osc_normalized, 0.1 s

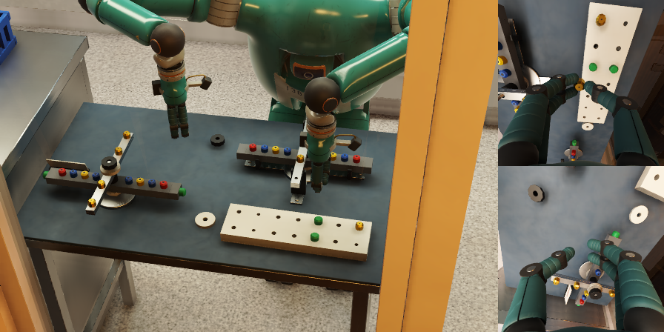R 459 -263 152, 0 0 -100, 94 34 0, 18, tips 0 -18 145, 12 17 146, -12 18 147. L 559 72 119, -1 -1 -100, 100 1 -1, 8, tips 0 13 145, 12 -11 146, -12 -12 146. Base. Camera 1830 212 1303, -73 -17 -66, -19 98 -4

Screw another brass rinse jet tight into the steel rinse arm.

[0.000, 0.000, 0.000, 0.000, 0.000, 0.000, 0.71, 0.000, 0.000, 0.000, 0.000, 0.000, 0.000, 0.000, 0.000, 0.000, -0.056, -0.061, 0.002, 0.001, 0.006, 0.220, 1.00, 0.000, 0.000, 0.000, 0.000, 0.000, 0.000, 0.000, 0.000, 0.000, 0.000, 0.000, 0.000]
